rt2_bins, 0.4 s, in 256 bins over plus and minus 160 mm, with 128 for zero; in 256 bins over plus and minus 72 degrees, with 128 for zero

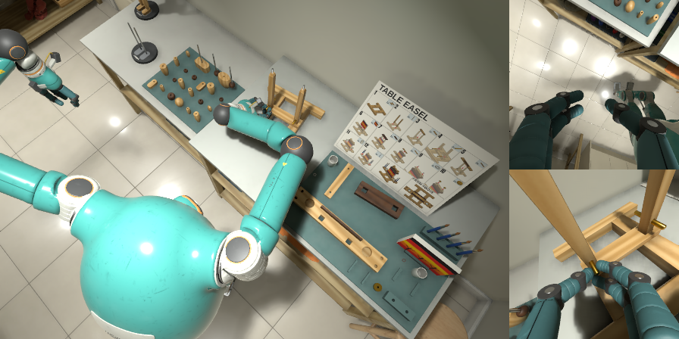R 645 -108 68, 66 -41 -63, -67 -71 -23, 0, tips 0 -9 146, 12 11 147, -12 4 144. L 341 441 302, 0 0 -100, 0 -100 0, 30, tips 0 25 146, 12 -23 147, -12 -23 147. Base. Camera 22 -297 1102, 33 13 -93, 32 -95 -2

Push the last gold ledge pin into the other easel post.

0 128 128 128 128 128 128 229 128 122 128 128 132 127 128 134 129 128 128 128 128 128 128 194 128 128 128 128 128 128 128 128 128 128 128 128
